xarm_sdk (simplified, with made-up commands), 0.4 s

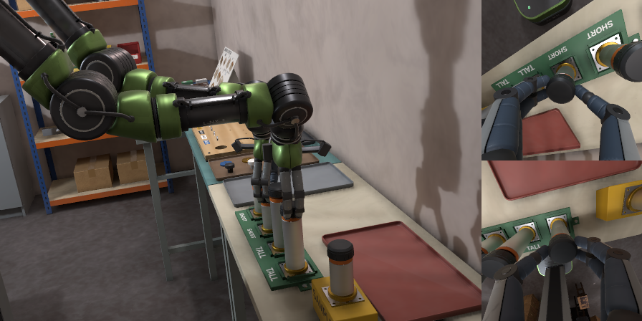R 637 -114 995, -2 -7 -100, -1 -100 7, 35, tips 0 -26 145, 12 26 146, -12 26 147. L 615 81 945, -8 -12 -99, 44 89 -14, 35, tips 0 26 145, 12 -26 146, -12 -26 146. Base. Camera 500 -1073 1439, 5 94 -33, 99 -9 -10
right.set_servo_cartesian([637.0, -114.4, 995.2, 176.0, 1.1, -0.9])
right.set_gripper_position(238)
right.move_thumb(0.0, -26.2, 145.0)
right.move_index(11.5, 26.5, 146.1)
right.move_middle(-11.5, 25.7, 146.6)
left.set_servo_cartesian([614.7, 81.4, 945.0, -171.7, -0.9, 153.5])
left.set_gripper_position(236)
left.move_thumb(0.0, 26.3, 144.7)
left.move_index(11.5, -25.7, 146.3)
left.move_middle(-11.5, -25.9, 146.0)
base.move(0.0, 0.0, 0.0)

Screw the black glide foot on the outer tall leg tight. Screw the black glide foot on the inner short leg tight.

right.set_servo_cartesian([637.9, -113.4, 994.4, 176.6, 0.1, -62.1])
right.set_gripper_position(137)
right.move_thumb(0.0, -14.6, 141.9)
right.move_index(11.5, 16.9, 144.0)
right.move_middle(-11.5, 16.0, 143.6)
left.set_servo_cartesian([616.0, 80.6, 944.3, -172.1, -0.1, 92.5])
left.set_gripper_position(133)
left.move_thumb(0.0, 13.3, 141.7)
left.move_index(11.5, -14.2, 143.2)
left.move_middle(-11.5, -15.3, 143.8)
base.move(0.0, -0.1, 0.0)
